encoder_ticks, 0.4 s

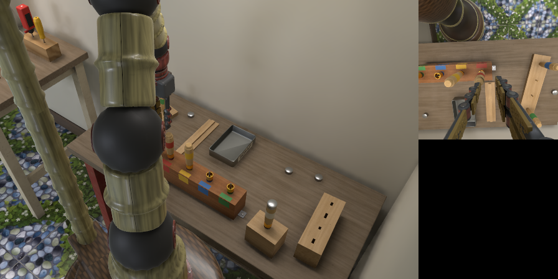R joints -52 12 18 108 0 41 38, 342 398 1044, 0 0 -100, -25 97 0, 32. Torso joints 283. Camera -124 -368 1871, 46 53 -72, 76 -65 1
1457,2185,2256,3279,2050,2517,2475,32,283

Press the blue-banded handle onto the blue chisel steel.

1368,2280,2249,3176,2051,2532,2564,32,283
